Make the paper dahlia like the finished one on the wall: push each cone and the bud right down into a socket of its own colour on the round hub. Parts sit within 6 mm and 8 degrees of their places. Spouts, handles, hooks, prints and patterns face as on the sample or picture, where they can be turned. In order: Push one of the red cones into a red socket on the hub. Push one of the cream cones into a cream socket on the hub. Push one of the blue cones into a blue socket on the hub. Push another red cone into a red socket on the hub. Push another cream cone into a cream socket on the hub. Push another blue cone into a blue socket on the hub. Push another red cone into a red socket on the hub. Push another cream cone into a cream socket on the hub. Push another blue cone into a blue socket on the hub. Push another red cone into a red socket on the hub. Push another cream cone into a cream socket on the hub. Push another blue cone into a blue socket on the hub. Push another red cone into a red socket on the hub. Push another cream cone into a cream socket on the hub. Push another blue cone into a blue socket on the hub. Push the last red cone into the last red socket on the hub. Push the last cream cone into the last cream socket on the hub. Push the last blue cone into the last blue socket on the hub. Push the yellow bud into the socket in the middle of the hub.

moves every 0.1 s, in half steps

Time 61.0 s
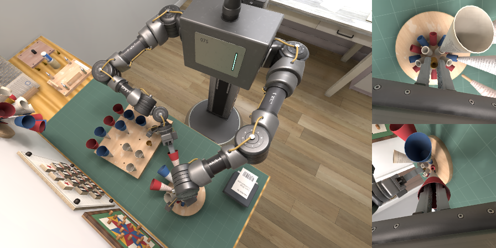C566 R472703294525553419490585552010e398653384 L482713256491599494448500586015e540631288

R504510486
hold
hold
R503504497
R507508494
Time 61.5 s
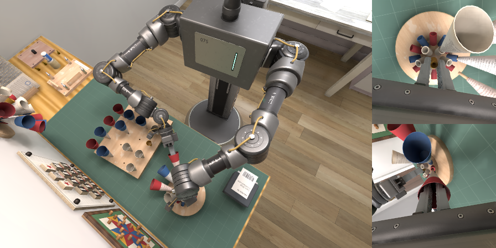C566 R472704293525553419490585552010e399654382 L482713256491599494448500586015e540631288

R507508490
R506508487498502499500
R505508485
R503510484500500500500
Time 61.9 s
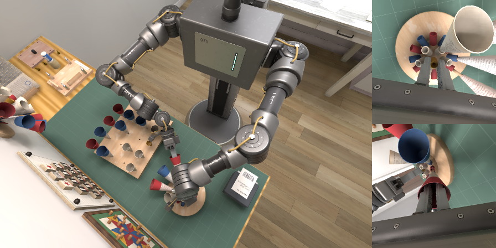C566 R474706291524552418491585551010e401656381 L482713256491599494448500586015e540631288

R504510482
R505510483
R505510485
R504508486
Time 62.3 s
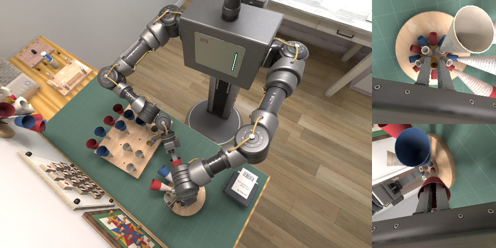C566 R474708287524552418490585552010e403657379 L482713256491599494448500586015e540631288

R506506487
R506506487
R505508483
R505510478
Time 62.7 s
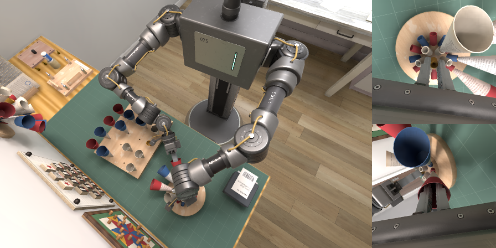C566 R474708286524552418490585552010e404658378 L482713256491599494448501585015e540631288

R508512473
R508514471
R509516469 L498504506
R508518466
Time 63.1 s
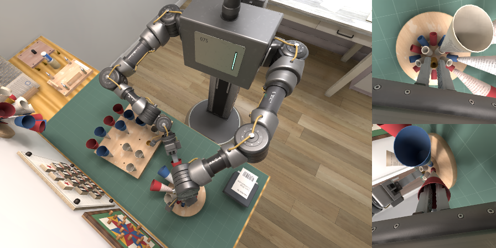C566 R475708285525552418490585551009e405658377 L482713255491599493448502585015e540631288

R507518468
R506516472
R503514484 L494506513
R501510492
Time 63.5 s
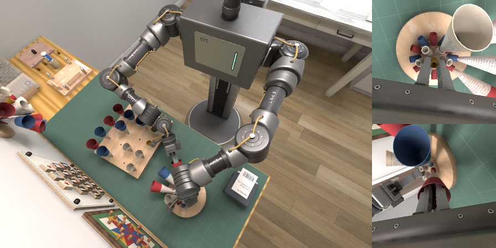C566 R475708284525552418490585551009e405658377 L483713255491599492448502585015e541631288

R498506499
R497502507502500501497
R496502509
R496500509 L495506511
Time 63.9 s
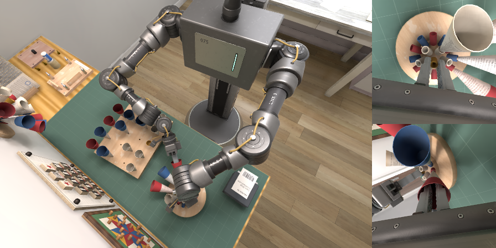C566 R475709285525552418490585551005e404659377 L483713255491599493448501585015e541631288

R497500507500500500497
Re499492497
hold
hold
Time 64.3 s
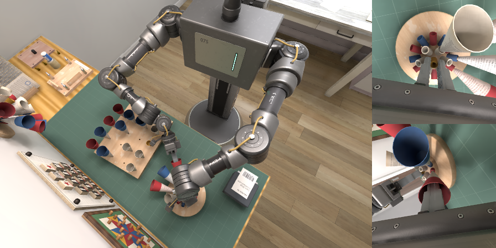C566 R475709286524552418490585551000e403657378 L482713256491599494448501585015e540631288

R500500500 L498504506
hold
R500500500
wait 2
R497492512 L498502504500502500510
R492484527 L499500502500500500506
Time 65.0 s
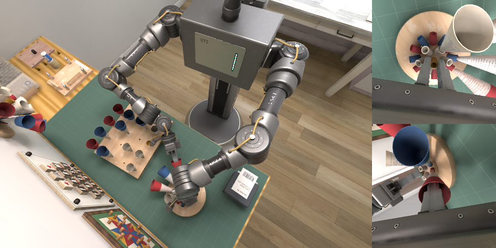C566 R475708287524552418490585551000e403657378 L482713256491599494448501586020e540631288

R484472547 L500498500
R480462561503498503500
R474458559506490516500
R471462546511482529500 L500496500
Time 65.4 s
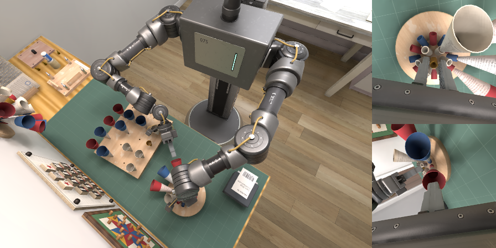C566 R470701298524555420484584552000e396649385 L482713256491599494448501585021e540631288

R468470529516476538500 L503488499e503486497
R465476520517472540500 L505482498500502500500e507474494
R464482513517472540500 L505482498500510500500e508472497
R462482507518470538500 L503486499500522500500
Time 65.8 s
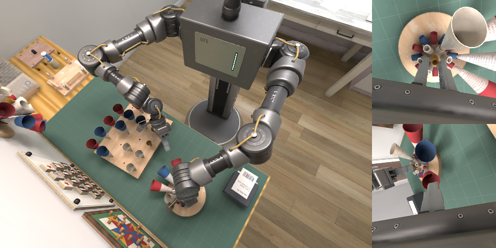C566 R463695303521570431452568555000e396630383 L483710255491599494451501587021e541626288

R461484505521468537500e515426487 L499494502500538500500
R461486500520466535500e521430483 L499498502500550500500
R461490498521464533500 L501502503502558501500
R459492499521462531500 L499500502502562501500
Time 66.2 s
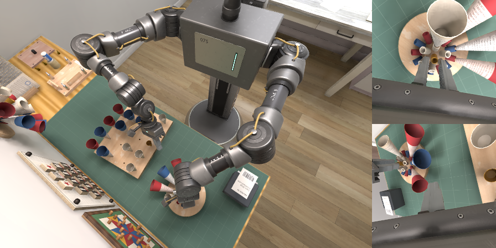C566 R454692304516584448423544547000e399616380 L483709256489599498484500599021e542624288

R460492498520462528500 L500498500500562500500
R460496498521462527500 L499500502500564500500
R460498496520460524500 L501500503500558500500
R460498496520460524500 L501500503500552500500
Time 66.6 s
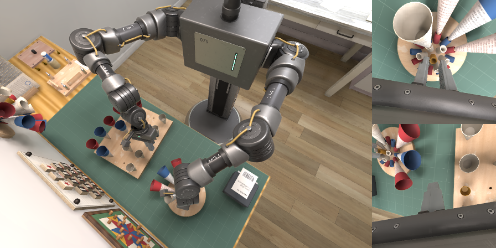C566 R445691303511593466405520525000e404608376 L483709256490599503530500595021e539622289

R460500496522460520500 L500500500500536500500
R460502496524458519500 L500498500500522500500
R458508497525456517500 L500498500500510500500
R458510497524456515500 L500500500500504500500
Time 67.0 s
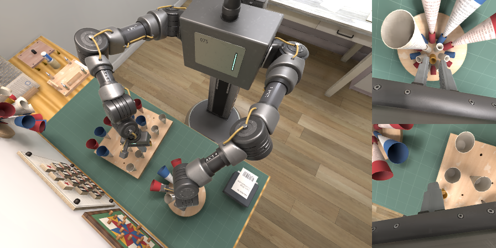C566 R436692303505599486400504496000e413604368 L483709256491599505548500588021e538622290

R455516498521462511500
R457524499518468510500
R467528501511480505500
R482526501506492502500
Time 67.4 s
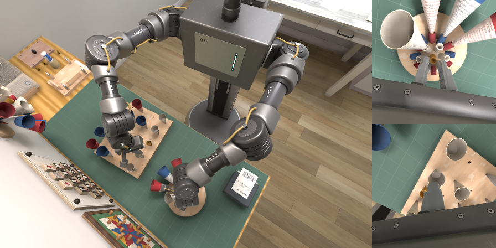C566 R428697302500600500404500473000e421605361 L483709256491599505549500587021e538622290

R493516501
hold
hold
hold
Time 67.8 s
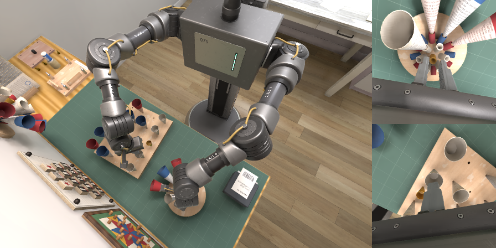C566 R427699302500600500404500472000e421607361 L483709256491599505549500587021e538622290

R500504500 L501502498
R500510500 L499506497498500499500
R500518500498498499500 L498512499
R500526500 L498516499
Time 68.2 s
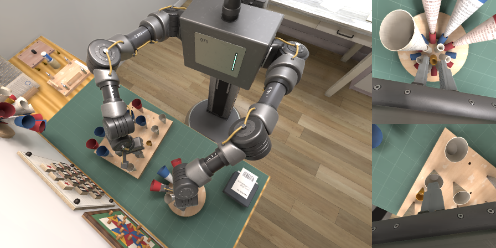C566 R427701302500600500404500472000e421608360 L483710256491599505549500587021e537623291

R500530500 L498514499
R500532500 L499512502500498500494
R500524500
R500514500500500500508 L502502501500500500500
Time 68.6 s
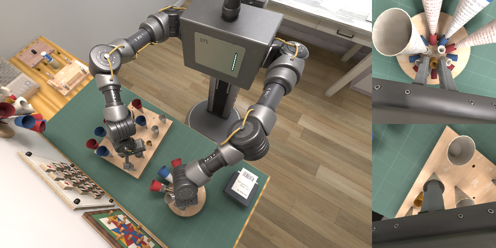C566 R427707302500600500404500471000e420612360 L482713256491599505548500588015e537625291

R500508500 L500500500500500500495
hold
L500500500500500500495
hold
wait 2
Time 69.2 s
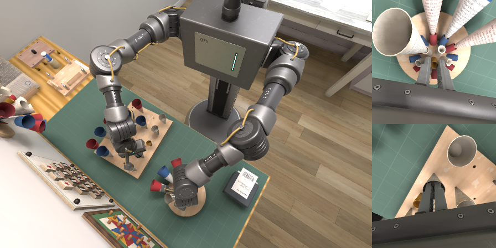C566 R427708302500600500404500472004e421613359 L483713256491599505548500588014e536625291

R502488501
R502470501500502500500
R506442496498510499500
R512422492497520497500
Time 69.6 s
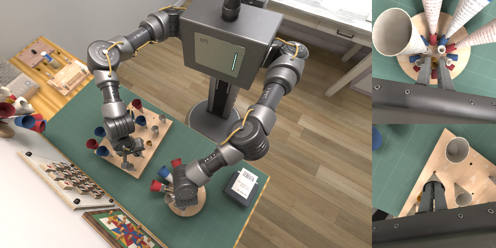C566 R428699302501600499403500477004e421609360 L483713256491599505548500587014e536625291

R518424488494536493500e501458513
R523440486494552489500
R526454485495560487500
R524464484497564486500
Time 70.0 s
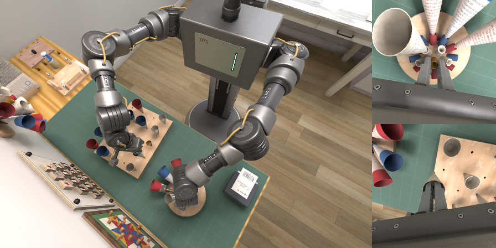C566 R433687299507600493402508516004e419603364 L483713256491599505549500587014e536625291

R525468483497564486500
R528470482498564484500
R530474480499564482500
R528476480499564482500
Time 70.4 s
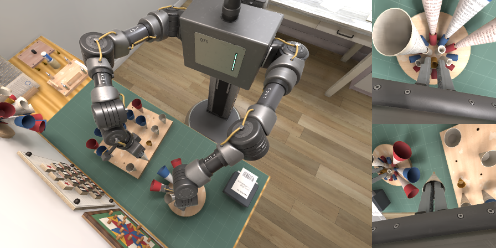C566 R439680294514598486422520560004e418604364 L483713256491599505549500587014e536625291

R529478478502562481500
R531480479502564479500
R532482477503564477500e498504499
R532484477504562476500e501500498
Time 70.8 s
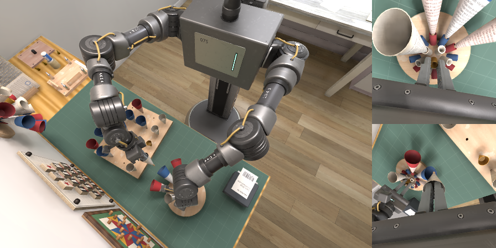C566 R445676289522595479463527589004e417606364 L483713256491599505549500587014e536625291

R535488476506560476500e502510494
R535494474507560475500e501522492
R534498473509560474500
R534500473509560474500
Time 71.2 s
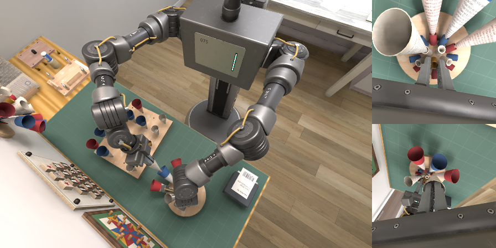C566 R453675284529592473512524596004e418610362 L483713256491599505549500587014e536625291

R534506471510560472500
R534514471512558472500
R538524468515558471500
R542536464516556474500
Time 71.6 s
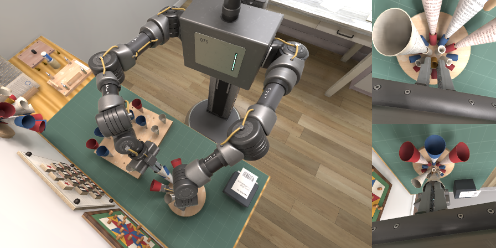C566 R461679277535588468556508582004e420619359 L483713256491599505549500587014e537625291

R543556462512542481500
R538566464509526489500
R526554474504512495500
R515536485
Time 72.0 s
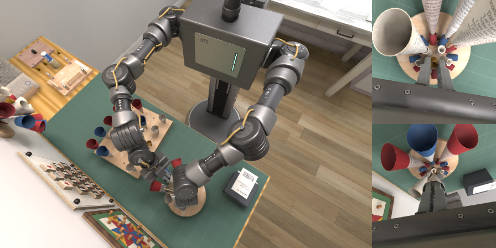C566 R468691270536587467570498572004e428628353 L483713256491599505549500587014e536625291

R508516492
R503504499
hold
hold
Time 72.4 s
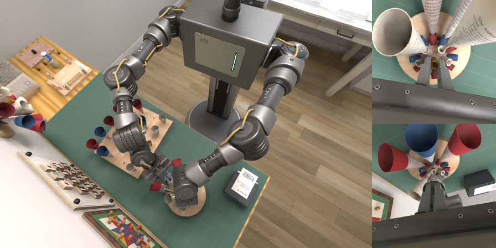C566 R469692270536587467570499572004e429630352 L483713256491599505549500587014e536625291

R501502498498500499500
R503506497496498500500
R503510497
R504512495
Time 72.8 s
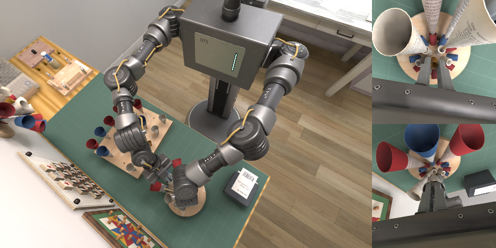C566 R469694269536587465569500572004e429631352 L483713256491599505549500587014e536625291

R507516494
R507516494
R507516494
R507516494
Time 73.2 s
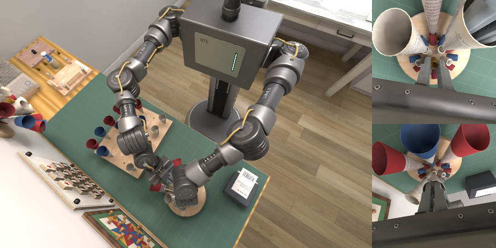C566 R471697268536587466569500572004e431633351 L483713256491599505549500587014e536625291

R507516494
R505514493
R505512493
R506512496
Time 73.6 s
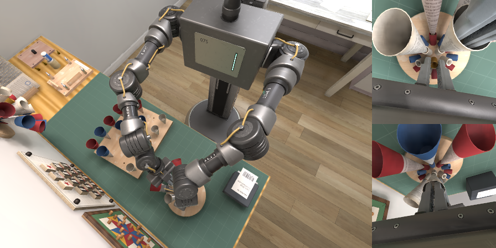C566 R471699267536587466569500573004e433634350 L483713256491599505549500587014e536625291

R506514496
R507518494
R508522492
R510524491
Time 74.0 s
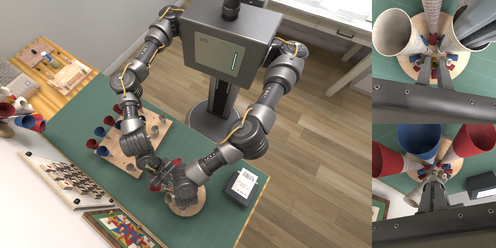C566 R471699267536586465569501572004e433634350 L483713256491600504549501587014e536625291

R510526491
R509524493
R507520494
R505514498
R502506501
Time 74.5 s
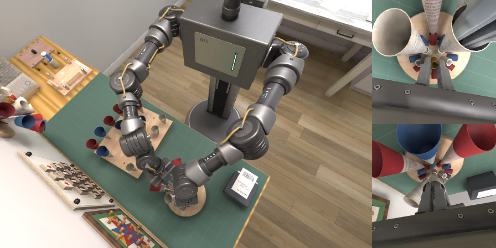C566 R471699266536587465569501572004e433634350 L483713256491600504549501587014e536625291

R501502503502500501497
R501500503
R501498503
hold
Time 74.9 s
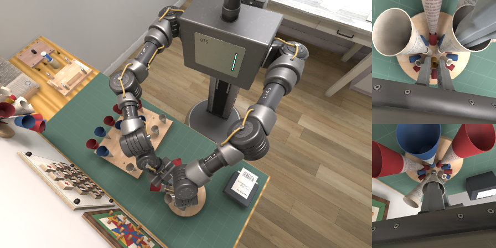C566 R472699267536587465569501572000e432634350 L483713256491599505549500587014e537625291

hold
R497500501 L500500500
R500500500 L502500501
R500500500
hold
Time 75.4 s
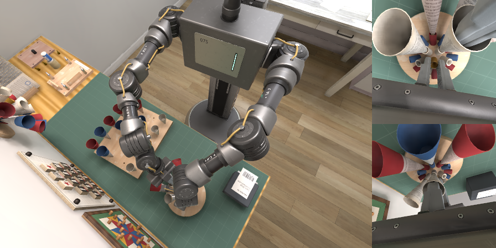C566 R471699267536587466569500572000e432634350 L483713256491599505549500587014e537625291

hold
L500500500
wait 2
R496488505
R489474510
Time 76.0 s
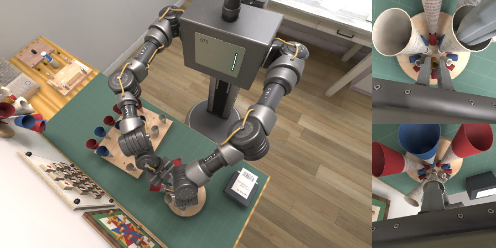C566 R471697267535587466569501572000e432634351 L483713256491599505549500587014e537625291

R478458521500498500500
R465448531499496502500e454464526
R444452543499486508500e444460534
R426462555498476514500e443458541
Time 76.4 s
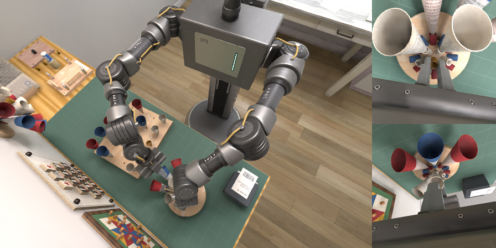C566 R461687275534588467563504577000e422627356 L483713256491599505549500587014e536625291

R418474563498464521500
R416482568497454527500
R417488571498450530500
R418492573501448529500e466444542
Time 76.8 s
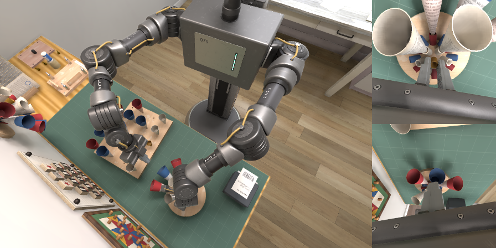C566 R443684290526593475532516593000e411618366 L483713256491599505549500587014e536625291

R420496574503448528500e471446542
R421498577504446526500e473454543
R424500578505446524500e476450544
R424502580505446524500e478452545
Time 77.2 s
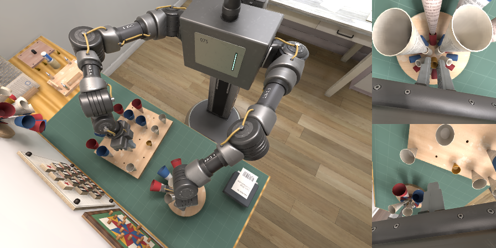C566 R426683307515598486489516598000e405607376 L483713256491599505549500587014e537625291

R426504584507446523500
R428506584511448520500
R430508585513460516500
R435512583511472514500
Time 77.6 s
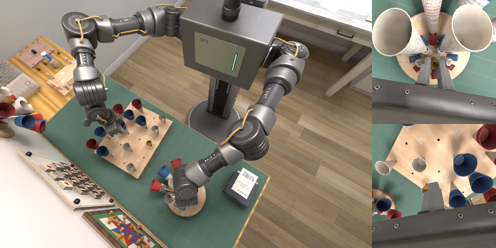C566 R410685326504600497455505589000e400601386 L483713256491599505549500587014e536625291

R444516578509484510500
R455520568
R472522544503500503500
R489520521
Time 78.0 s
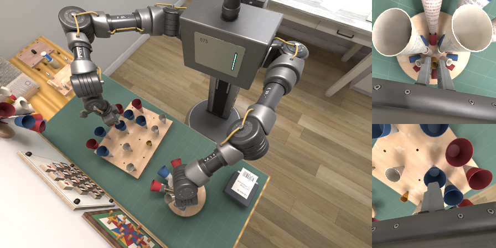C566 R402689338500600500451500587000e393602396 L483713256491599505549500587014e536625291

R498512506
hold
R500500500
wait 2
R500504500 L500494500500496500500
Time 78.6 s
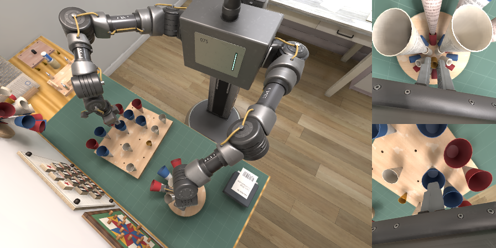C566 R401690339500600500451500587000e393603396 L483713256491599505549500587014e536625291

R499512497 L500488500500492500500
R498526499e499508497 L500488500500484500500
R500536500 L499492502498476499500
R502540501 L501494503500470500504
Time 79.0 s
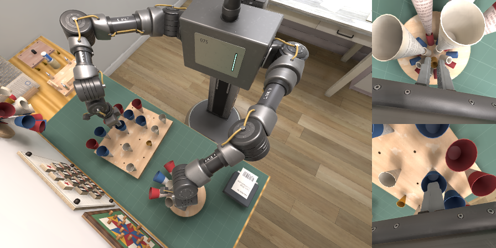C566 R401696338500600501451500587000e393605395 L482712256491600503538500593014e537624291

R500540500497500501500 L499494502499466502500
R499534502 L499496502499464502500
R501524503500500500511 L501496503500464500500
R502512501 L501496503500468500500
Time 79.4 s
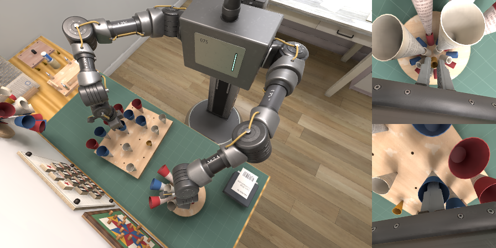C566 R401703338500600500451500587000e392610394 L482712256490600500512501599014e539625289

L501498503500476500500
L499504502502486501500
L499510502500492500500
hold
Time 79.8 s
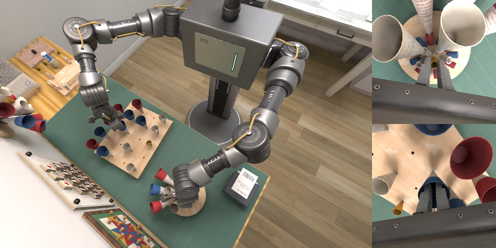C566 R401703338500600500451500587009e392610394 L482713256490600499498501600014e540627289

L499504502
R499488502
R499472502
R505454498500500500500
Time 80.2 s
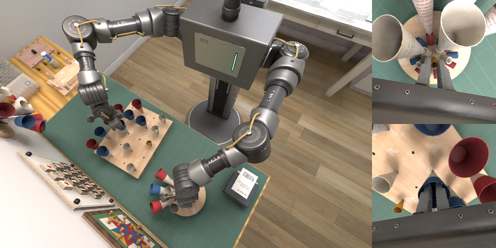C566 R401701338500600500451500587009e392609395 L482713256490600499498501600014e540627289

R518440495498500499500
R543438486491502496500
R569446478483504495500e503472514
R578458475475506491500e494484524
